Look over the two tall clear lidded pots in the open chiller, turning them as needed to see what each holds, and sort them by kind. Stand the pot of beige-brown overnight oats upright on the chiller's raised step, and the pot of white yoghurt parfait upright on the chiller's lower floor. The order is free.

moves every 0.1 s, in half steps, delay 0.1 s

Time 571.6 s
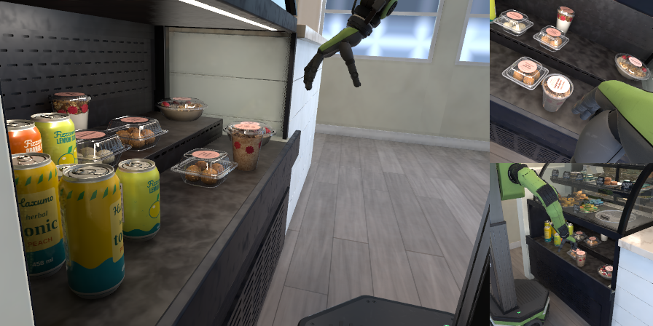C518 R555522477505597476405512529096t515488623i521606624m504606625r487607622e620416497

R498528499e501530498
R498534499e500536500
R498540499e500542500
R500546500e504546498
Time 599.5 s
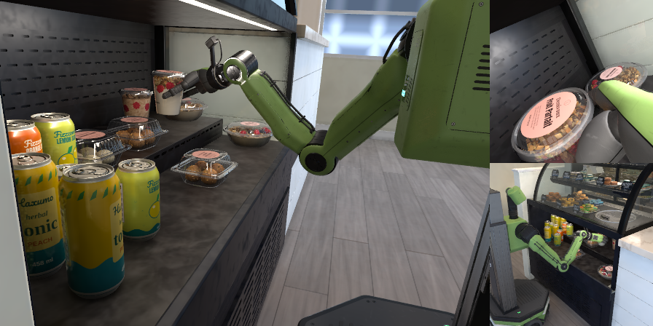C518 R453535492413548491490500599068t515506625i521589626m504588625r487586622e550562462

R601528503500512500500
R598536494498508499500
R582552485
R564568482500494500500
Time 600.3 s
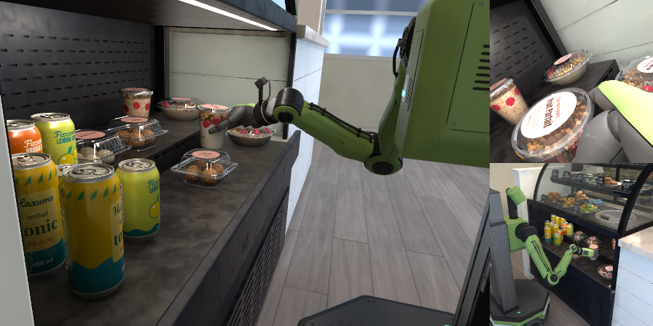C518 R481558490413548490488500599068t515506625i521589626m504588625r487586622e593564473

R501536498501494498500
R501524498500496500500
hold
hold
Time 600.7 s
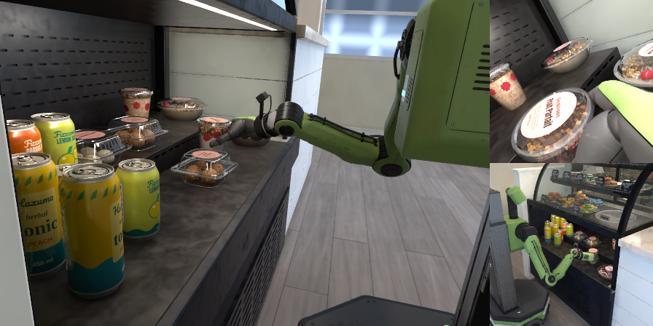C518 R481565489414548486484500599067t515506625i521589626m504588625r487586622e597564472

R500500500
hold
Rt500508500i499497501m500496500
Rt500503500i500499500m500499500
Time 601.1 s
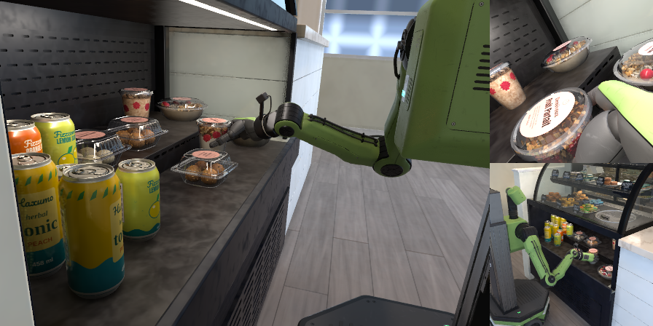C518 R481565489414548486484500599068t516506625i521589626m504588625r487585622e597564471

R503500500t500499500i500501500m500501500r500501500
R504500501t500498500i500502500m500502500r500503500
R504498501t500497500i500503500m500503500r500504500
R504498501t500496500i500504500m500504500r500505500
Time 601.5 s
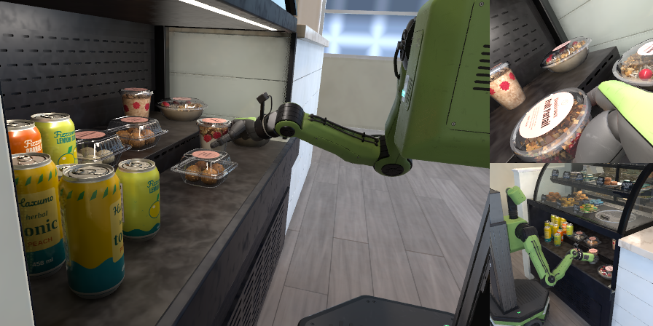C518 R482565489414548486484500599072t515503625i521591626m504590626r487587622e598564472

R504498501t500487499i500510500m500514500r500515500
R514496500500504497500t500487498i500510499m500515500r500517500
R526490501499506494500i500509498
R530486502497510493500t500496499
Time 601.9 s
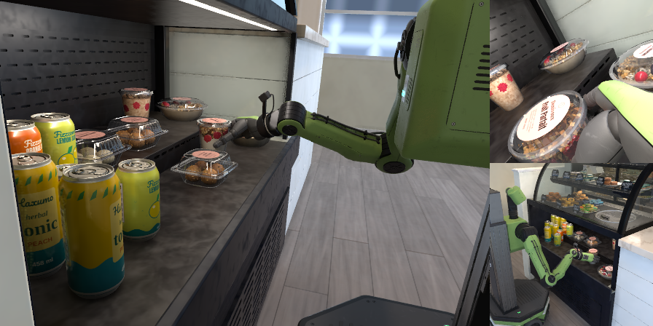C518 R484564490414550487486501599096t516491624i521602625m504604626r487604622e599563473

R529482501499514492500
R524476497498518489500r500501500
R521470495496522488500
R522466493494522488500
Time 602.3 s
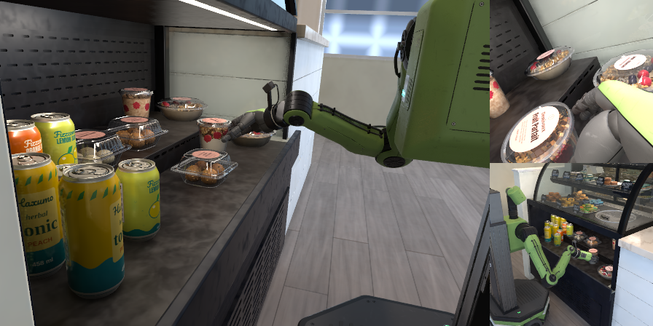C518 R490560490417555495497503600096t515488623i521605624m504606626r487607622e600560476

R526462494497520490500
R531452495500514497500
R530446496504510505500
R516450499506502512500
